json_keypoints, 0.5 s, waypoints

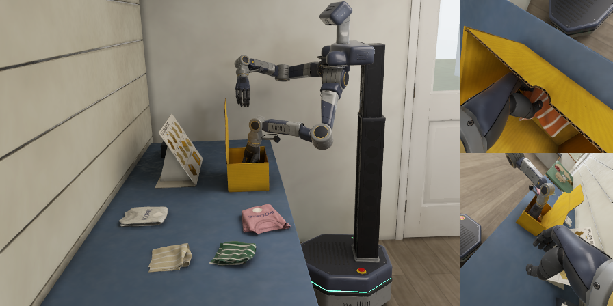R 522 -71 298, 0 0 -100, -12 99 0, 45, tips 15 17 124, 21 76 126, 4 77 125, -13 77 121, -27 79 109. L 475 329 39, 28 55 -79, 0 82 57, 2, tips 16 -42 123, 21 -58 125, 4 -59 124, -13 -55 121, -27 -57 109. Base. Camera 260 2282 728, 15 -95 -29, -99 -14 -4
{"right": {"points": [522.2, -70.6, 417.6, 525.7, -103.1, 297.7, 518.0, -38.7, 297.6], "thumb": [15.2, 16.8, 124.2], "index": [21.3, 76.4, 125.5], "middle": [3.7, 76.8, 125.1], "ring": [-12.7, 77.4, 121.4], "little": [-27.4, 79.2, 109.0]}, "left": {"points": [441.3, 263.2, 133.9, 474.8, 337.9, 45.4, 474.7, 320.2, 33.1], "thumb": [16.1, -42.1, 122.5], "index": [20.7, -58.2, 124.8], "middle": [4.3, -59.1, 124.0], "ring": [-13.0, -55.2, 121.4], "little": [-27.1, -56.8, 109.0]}, "base": [0.0, 0.0, 0.000]}

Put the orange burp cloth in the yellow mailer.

{"right": {"points": [522.2, -70.4, 417.6, 525.8, -102.8, 297.7, 518.1, -38.4, 297.6], "thumb": [15.4, 17.2, 124.2], "middle": [3.7, 76.9, 125.0], "ring": [-12.7, 76.9, 121.4], "little": [-27.4, 79.4, 109.0]}, "left": {"points": [441.2, 259.2, 126.5, 474.8, 333.1, 37.5, 474.6, 316.7, 26.1], "thumb": [16.2, -48.5, 120.2], "index": [20.5, -52.8, 123.0], "middle": [4.3, -58.2, 123.7], "ring": [-12.9, -54.6, 121.2], "little": [-27.0, -56.8, 109.1]}, "base": [-0.3, 0.1, 0.000]}
